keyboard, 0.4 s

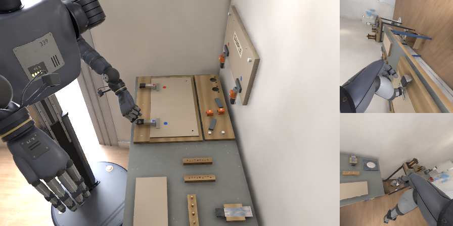R -221 481 272, 0 100 0, 77 0 -63, 96, tips 15 -12 123, 21 106 124, 4 106 125, -13 107 122, -28 104 102. L -151 859 797, 63 78 2, -3 -1 100, 17, tips 14 -25 124, 15 -70 125, 7 -45 64, -10 -41 57, -22 -41 52. Base. Camera 1783, -1 72 69, 100 1 0

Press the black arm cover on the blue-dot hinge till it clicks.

L> d2 r5 s12 k1 j14 z2 middle -1 0 5 ring 0 0 4 little 0 1 4
